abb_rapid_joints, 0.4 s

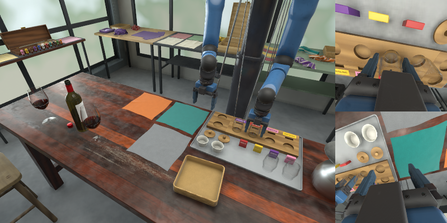R joints -25 10 96 0 -106 25, 459 -43 175, 0 0 -100, 0 -100 0, 94. L joints 1 -10 96 0 -86 5, 368 220 48, 0 0 -100, 10 -99 0, 68. Torso joints 831. Base. Camera 1229 299 724, -65 -49 -59, -60 80 -1
T_ROB_R: MoveAbsJ [-24.5,10.3,96.1,0.0,-106.4,24.5], vmax, fine, tool0;
T_ROB_R: g_MoveTo 94.0;
T_ROB_L: MoveAbsJ [0.9,-9.9,95.9,-0.1,-86.1,5.1], vmax, fine, tool0;
T_ROB_L: g_MoveTo 67.9;
Set_torso [830.8];
Set_base [0.0,0.0,0.0];

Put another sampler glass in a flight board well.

T_ROB_L: MoveAbsJ [0.8,-10.7,104.6,-0.1,-93.9,5.1], vmax, fine, tool0;
